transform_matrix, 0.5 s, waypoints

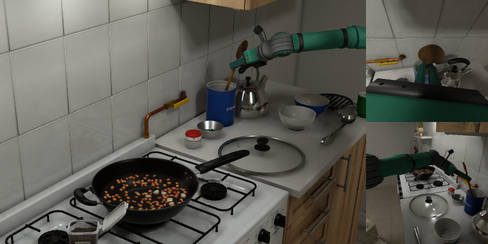R 731 349 268, 76 40 -51, 46 -89 0, 10. Camera -1392 945 983, 90 -17 -40, -17 -98 2
matrix: 0.452 0.464 0.762 0.731 0.232 -0.886 0.402 0.349 0.861 -0.005 -0.508 0.268; gripper: 0.010

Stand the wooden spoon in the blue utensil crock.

matrix: 0.633 0.463 0.621 0.749 0.329 -0.886 0.326 0.360 0.701 -0.002 -0.713 0.204; gripper: 0.000
